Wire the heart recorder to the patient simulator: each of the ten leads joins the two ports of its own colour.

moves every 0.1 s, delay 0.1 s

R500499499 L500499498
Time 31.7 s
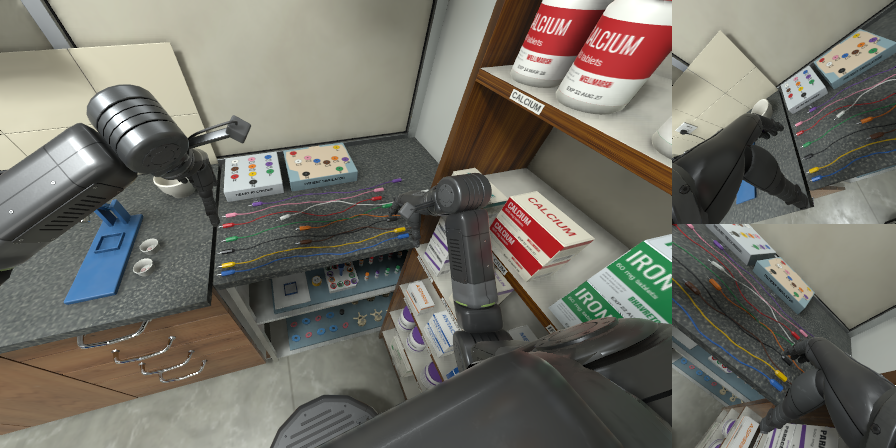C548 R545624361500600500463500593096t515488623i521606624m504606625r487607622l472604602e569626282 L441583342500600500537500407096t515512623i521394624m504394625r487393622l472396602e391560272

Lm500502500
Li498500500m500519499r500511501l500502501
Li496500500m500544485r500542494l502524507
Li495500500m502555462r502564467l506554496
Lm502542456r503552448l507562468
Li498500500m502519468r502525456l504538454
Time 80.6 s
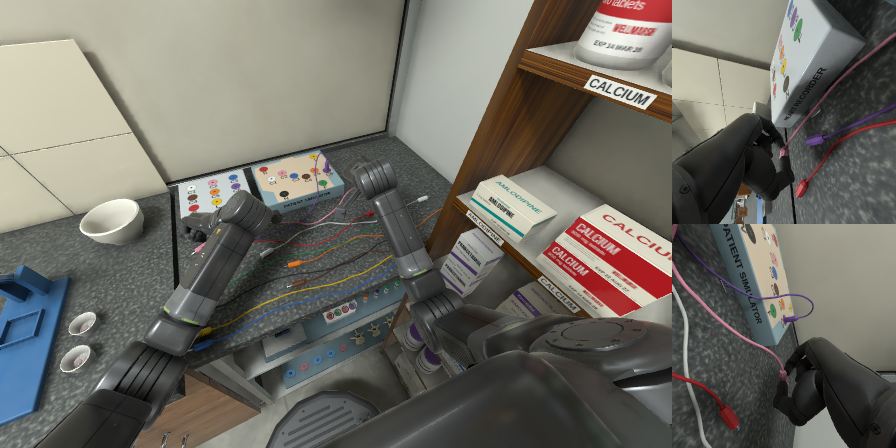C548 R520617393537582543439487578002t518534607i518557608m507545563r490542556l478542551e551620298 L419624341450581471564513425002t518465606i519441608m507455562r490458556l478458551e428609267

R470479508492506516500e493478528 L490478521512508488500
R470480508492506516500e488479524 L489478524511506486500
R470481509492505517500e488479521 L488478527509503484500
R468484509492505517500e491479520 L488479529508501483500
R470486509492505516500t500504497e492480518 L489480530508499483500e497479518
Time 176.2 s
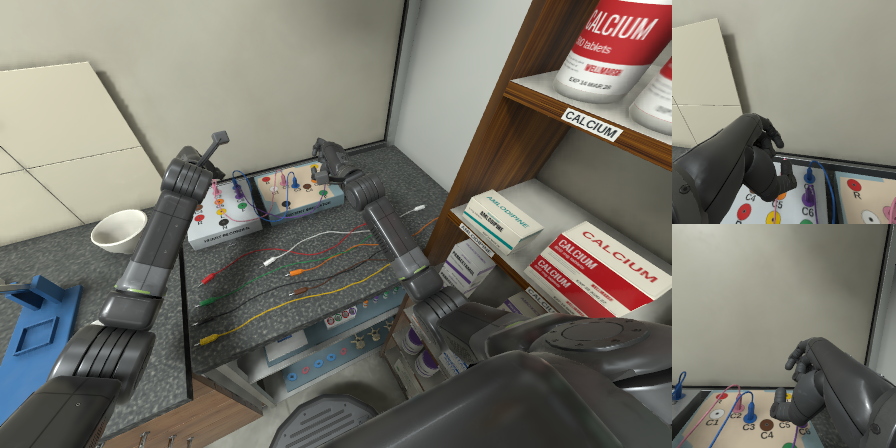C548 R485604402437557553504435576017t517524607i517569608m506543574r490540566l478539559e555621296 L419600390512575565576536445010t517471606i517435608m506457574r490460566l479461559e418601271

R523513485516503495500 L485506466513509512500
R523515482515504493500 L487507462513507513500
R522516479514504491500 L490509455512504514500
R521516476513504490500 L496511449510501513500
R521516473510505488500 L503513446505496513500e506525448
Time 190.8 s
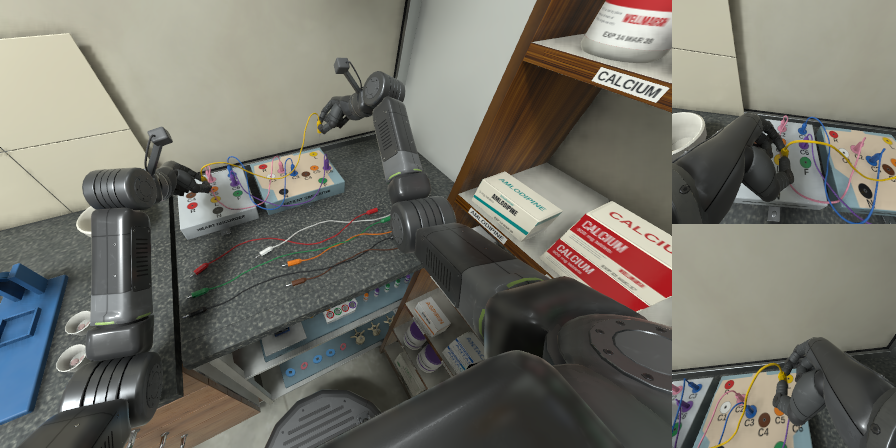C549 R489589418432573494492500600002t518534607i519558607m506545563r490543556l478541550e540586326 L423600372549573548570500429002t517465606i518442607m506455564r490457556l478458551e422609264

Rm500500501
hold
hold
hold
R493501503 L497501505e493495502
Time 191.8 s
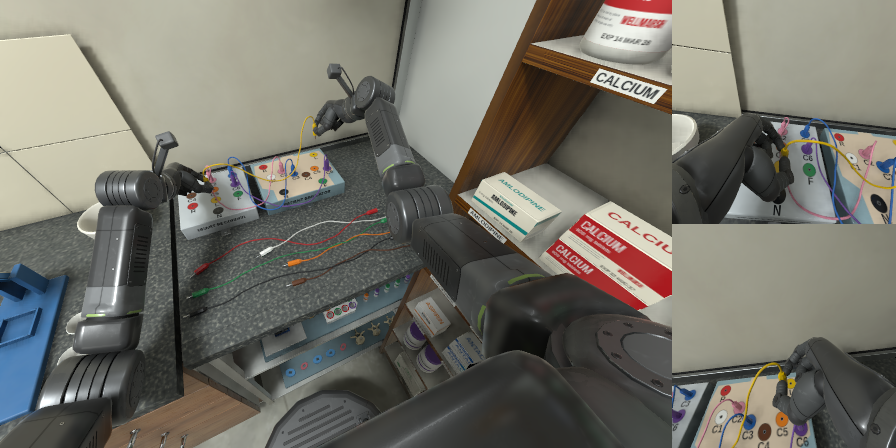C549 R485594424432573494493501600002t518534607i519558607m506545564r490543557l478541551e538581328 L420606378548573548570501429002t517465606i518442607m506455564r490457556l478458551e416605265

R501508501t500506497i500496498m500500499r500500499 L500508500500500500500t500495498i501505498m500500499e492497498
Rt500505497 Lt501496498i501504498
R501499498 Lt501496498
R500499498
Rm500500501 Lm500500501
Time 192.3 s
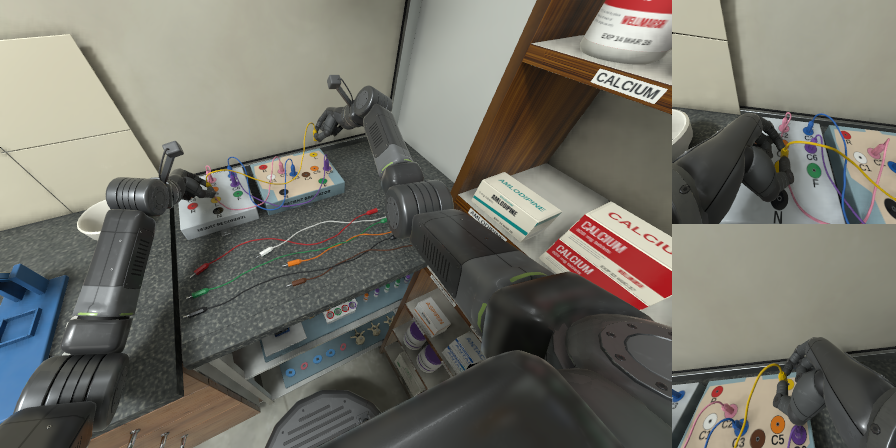C549 R485599426432573494492500600002t518534607i518558608m506545563r490543556l478541551e537579329 L419611379548573548570500429002t517465606i519442607m506455563r490457556l478458551e412604264

L500499499
R500499499500502500500
R499499500501505500500
R498499502501509500500
R497499504501511500500 L500499499500500501500
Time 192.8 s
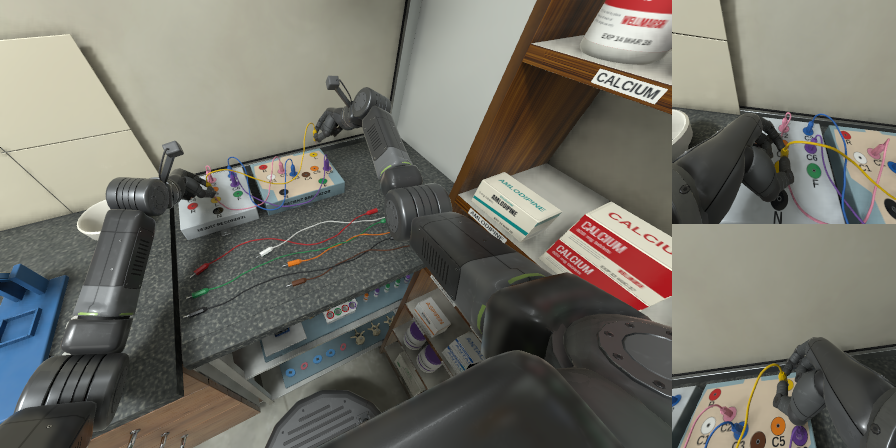C549 R485599426432573498497500600002t518534607i518558608m506545564r490543556l478541551e537580328 L419611379548573548570500429002t517465606i519442607m506455564r490457556l478458551e412604264

R497500505502514500500 L498502498498500504500e494495502
R497499506502517500500 L498504498496500507500e490490503
R496500506502518500500 L502503501496500506500e494491505
R496499507502518501500 L508501505
R496502507502518500500 L513500508
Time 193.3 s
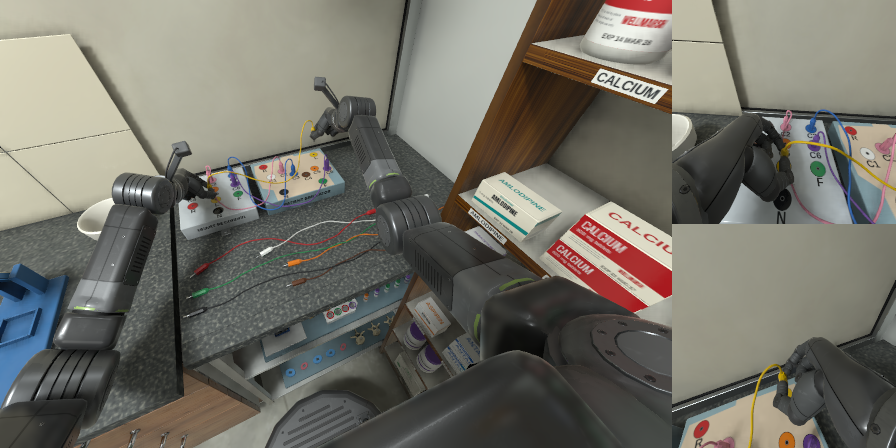C549 R483600431434573518524497597002t518534607i518558608m506545564r490543556l478541551e534585325 L419612380543579545570503429002t517465606i519442607m506455564r490457556l478458551e410601265

R496504506502516500500 L512498508
R497514504502511500500 L504497502e500496503
R499525501501506500500 L494496494e491497496
R500525499 L489497490e488499492
R500516498 L490498491
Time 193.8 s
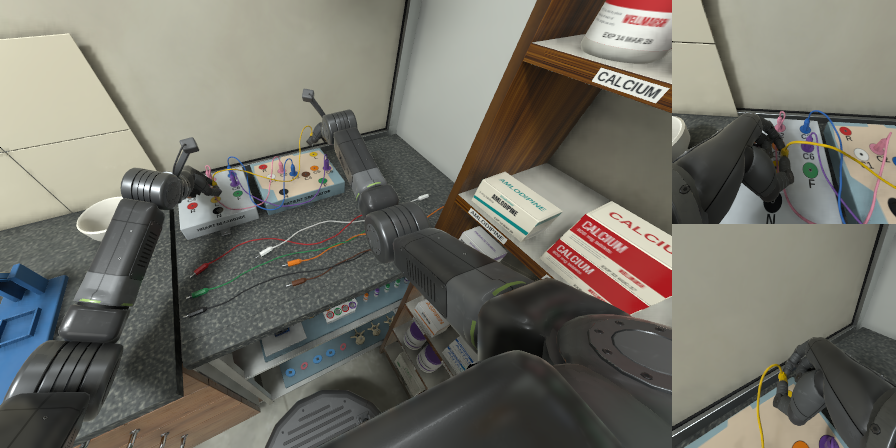C549 R482607434439572533543495590002t518534607i518558608m506545564r490543556l478541551e529588323 L421612381542579545570503429002t517465606i519442607m506455564r490457556l478458551e411599267

R500508498 L494499494
hold
hold
hold
L499500498499500499500
L497502497498500499500
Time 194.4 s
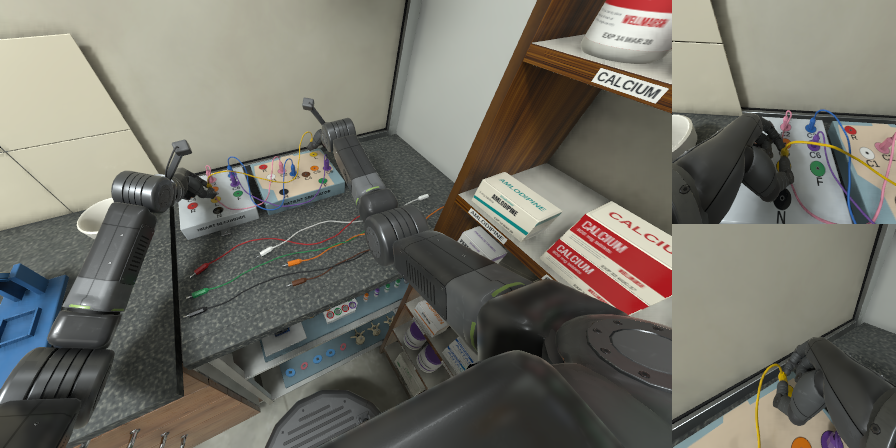C549 R482611434439572533543495590002t518534607i518558608m506545564r490543556l478541551e529589322 L419612379543579545570502429002t517465606i519442607m506455564r490457556l478458551e408600265

L497504497498500499500
L498504498
L500503499
L501501499
L504499501
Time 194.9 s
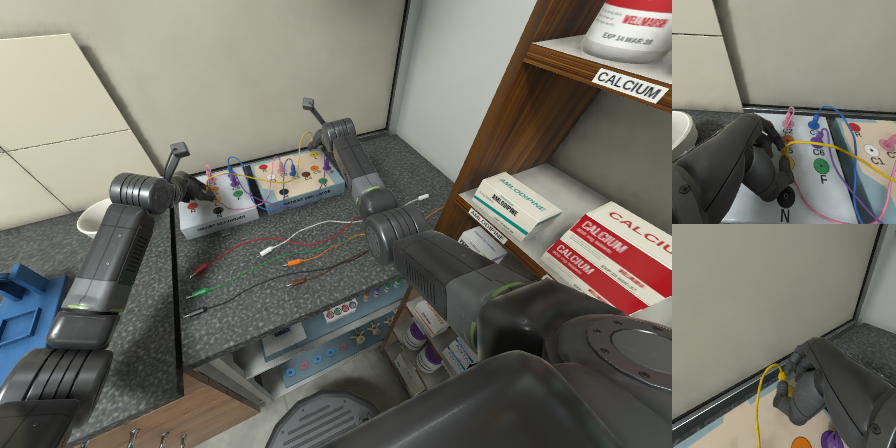C549 R482611434439572533543495590002t518534607i518558608m506545564r490543556l478541551e529589322 L418614379544579543570500429002t517465606i519442607m506455564r490457556l478458551e408600264

L506499502
L508499504
L508499505
L508498505
L509499505
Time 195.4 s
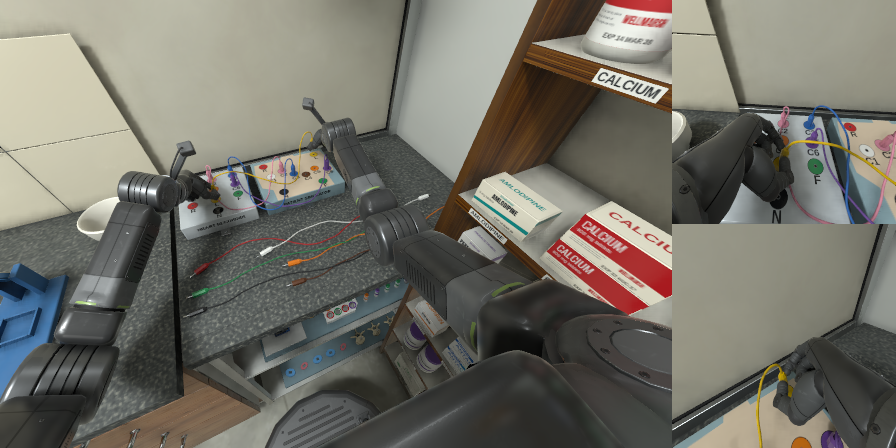C549 R482611434439572533543495590002t518534607i518558608m506545564r490543556l478541551e529589322 L420614380544579543570500429002t517465606i519442607m506455564r490457556l478458551e410599266

L509499505
L508499505
L507499504
L505499503
L503499501
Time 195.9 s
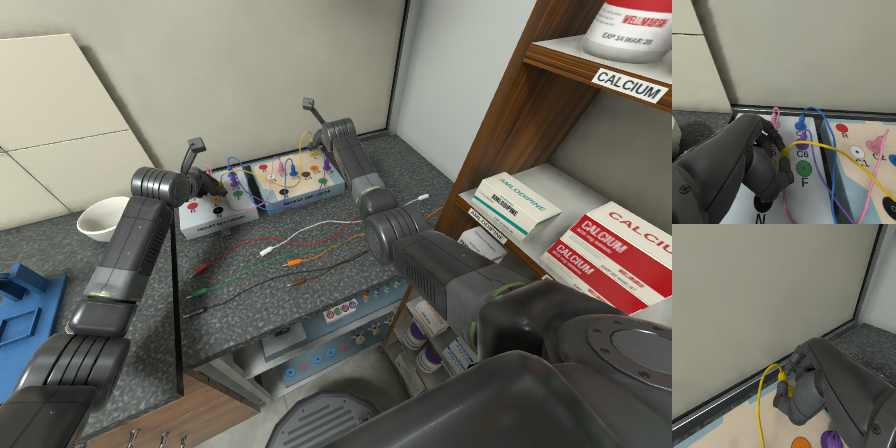C549 R482611434439572533543495590002t518534607i518558608m506545564r490543556l478541551e529589322 L425614383544579543570500429002t517465606i519442607m506455564r490457556l478458551e413599269

hold
hold
hold
L499499498
L498499497
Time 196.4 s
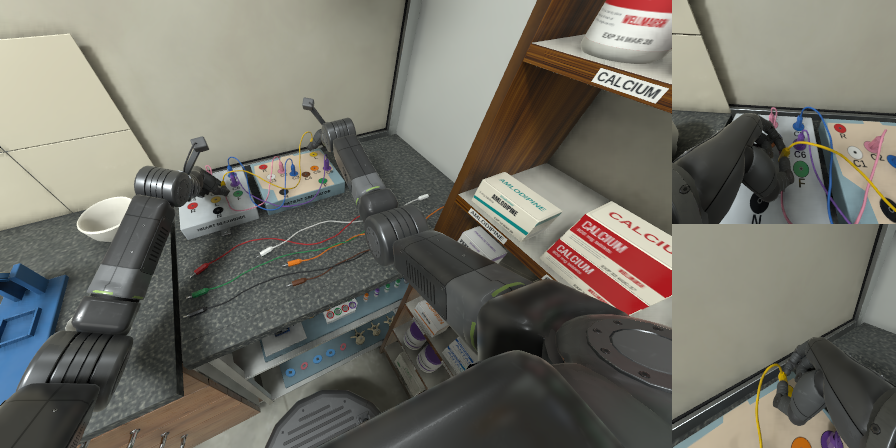C549 R482611434439572533543495590002t518534607i518558608m506545564r490543556l478541551e529589322 L425614384544579543570500429002t517465606i519442607m506455564r490457556l478458551e413598269

L497499496
L496499496
L497498497
L498496497
L496494496
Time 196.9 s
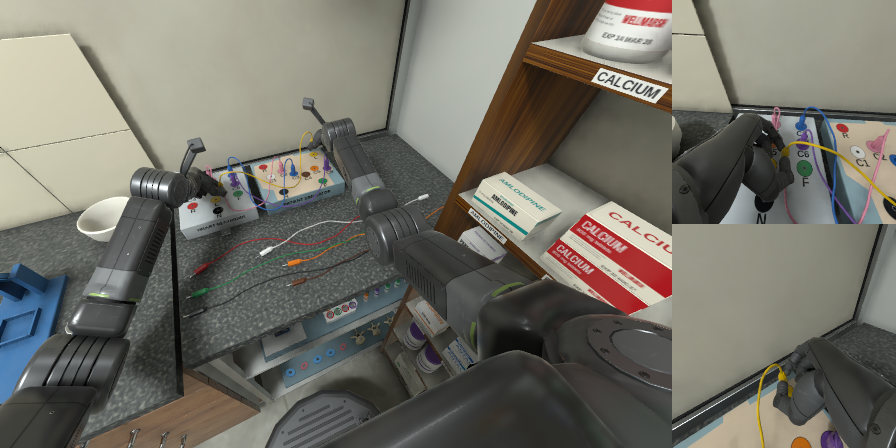C549 R482611434439572533543495590002t518534607i518558608m506545564r490543556l478541551e529589322 L424614383544579543570500429002t517465606i519442607m506455564r490457556l478458551e412599268

L492493493
L490494491
L491496491
L493497493
L495498496
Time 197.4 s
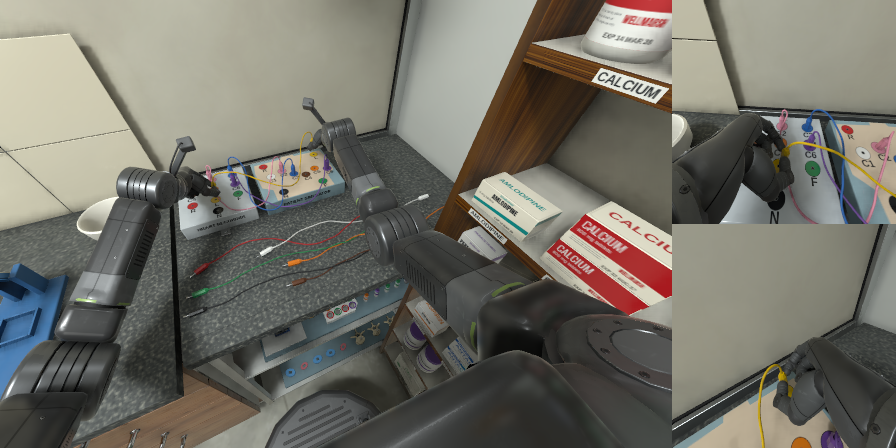C549 R482611434439572533543495590002t518534607i518558608m506545564r490543556l478541551e529589322 L420612380544579543570500429002t517465606i519442607m506455564r490457556l478458551e410599266

L498498498
hold
hold
R501500499501500500500 L500499498503500499500
R501501499 L500500498506500497500
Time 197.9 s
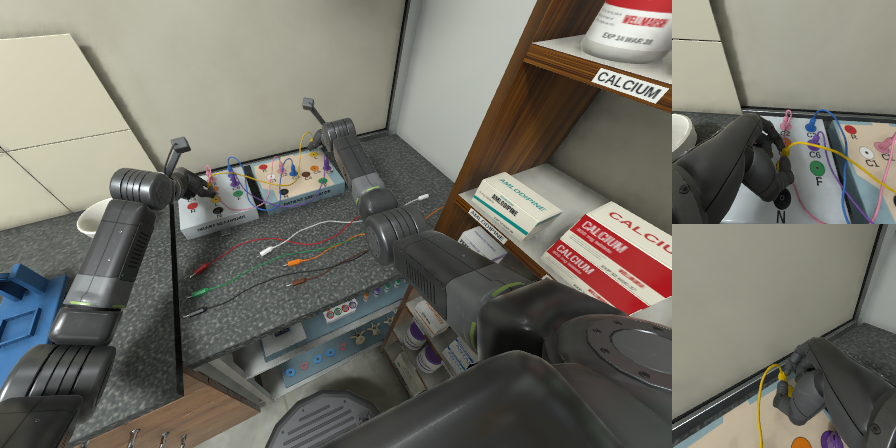C549 R482611434439572533543495590002t518534607i518558608m506545564r490543556l478541551e529589322 L419611379544579543570500429002t517465606i519442607m506455564r490457556l478458551e409599266

R501502498502500500500 L499501498508500496500
R501502499 L499501498509500496500
R501503499 L500503498508500497500
R501502499 L501504499505500498500
R500502498 L500504500
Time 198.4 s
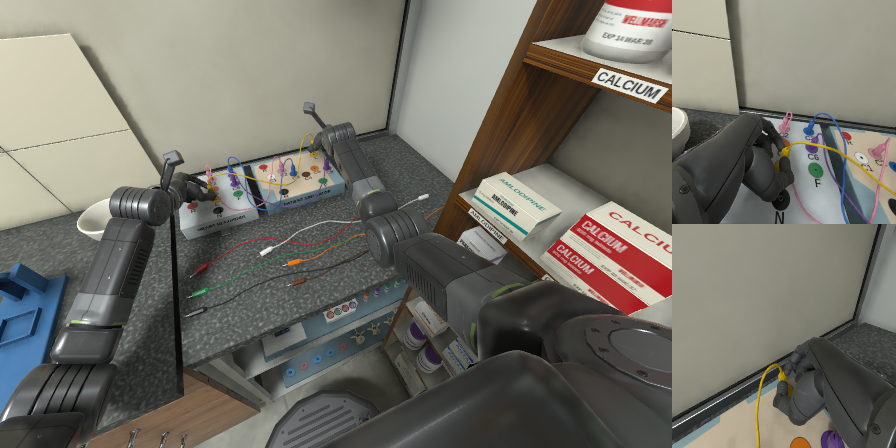C549 R482613434439571534543493590002t518534607i518558608m506545564r490543556l478541551e529590322 L419613379548570553570505429002t517465606i519442607m506455564r490457556l478458551e409604261

R500503499t499505498i501496498 L500504500
R500503499 L501504499
R501503499 L501503498
L500503499i501505498
R501501499t500505497 Li501504498
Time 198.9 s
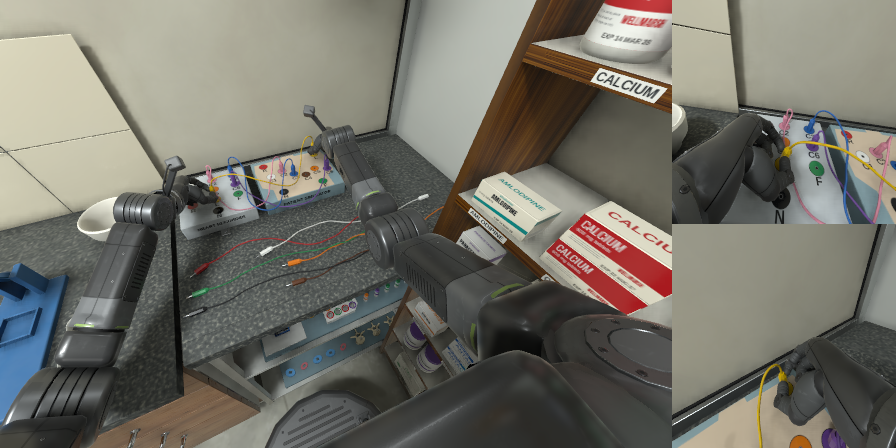C549 R482614435439571535543493590002t517534607i519558608m506545564r490543556l478541551e529590322 L419615379549569553570505429001t517465606i519442607m506455564r490457556l478458551e409605260

Rt501506497i501495497
Rt501507497i501494497m500500499 Li500503498
Rt501508496i501493496
Rt500510495i501492496 L501498499
Rt501510495 L500495498499501503500
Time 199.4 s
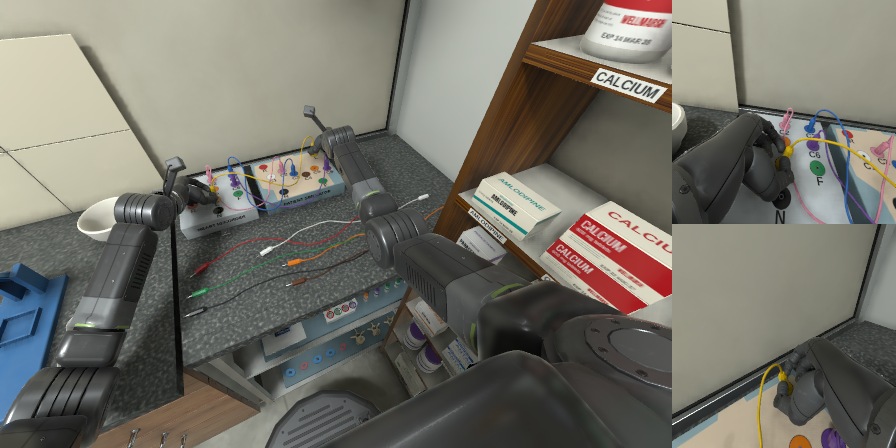C549 R482614435439571534543493590002t517534606i519558607m506545563r490543556l478541551e529590322 L419615380549569553570505429001t517465606i519443607m506455564r490457556l478458551e410605260

L500491498497503506500
Ri502491495 L498488497494504511500e490484508
L498489496492506515500
L497490495492507517500
L497493495492507517500
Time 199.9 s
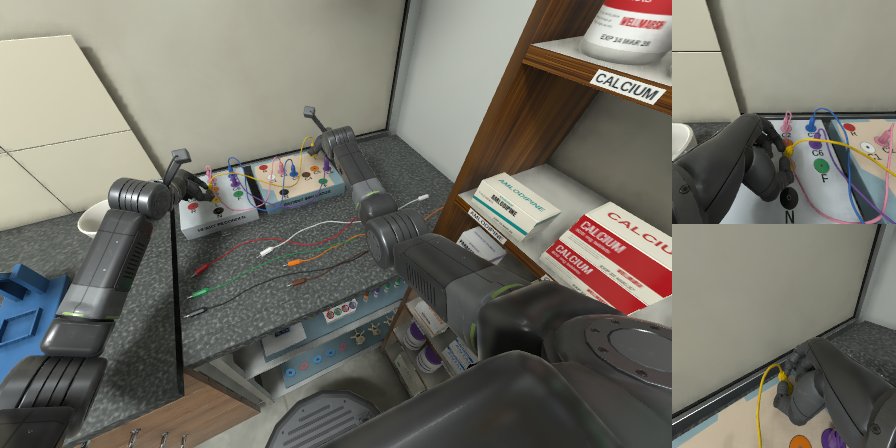C549 R482615435439571534543493590002t517534606i519558607m506545563r490543556l478541551e529590322 L418612378539581544564510424001t517465606i519443607m506455564r490457556l478458551e406601262

L497494495491507517500
L497496494491507518500
L497496494491507517500
L497497494492507517500
L496497494492507517500
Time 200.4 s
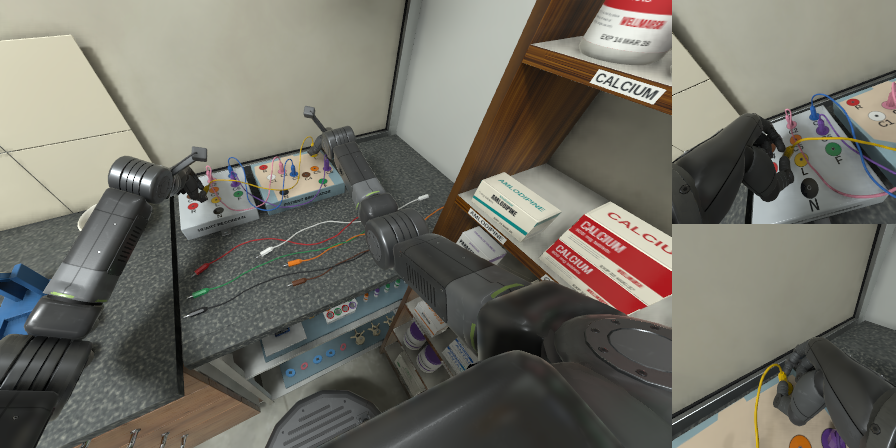C549 R482615435439571534543493590002t517534606i519558607m506545563r490543556l478541551e529590322 L415611375516595526550515415001t517465606i519443607m506455564r490457556l478458551e403593267

L496499493491507517500
L496499493491507517500
L497500493491507517500
L497500494492506517500
L497501494492506517500
